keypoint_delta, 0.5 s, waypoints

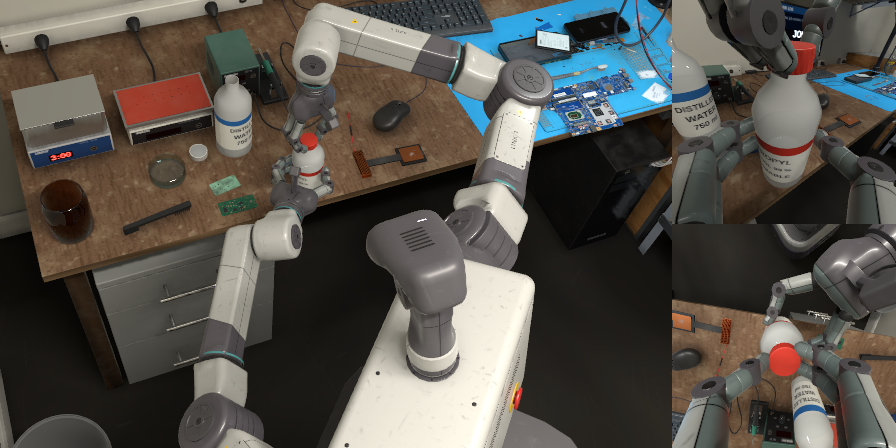R 47 1194 1014, 0 100 1, -82 1 -57, 23, tips 0 -22 145, 12 19 146, -12 19 146. L 46 1279 1006, 21 29 93, 98 -1 -22, 56, tips 0 38 145, 12 -35 146, -12 -34 147. Camera 1401, 7 82 56, 100 -8 0

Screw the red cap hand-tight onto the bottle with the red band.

R500498498492500484508500516t500529486i500474488m500475489 L500500501486502504514501497t500465489i500529492m500527492
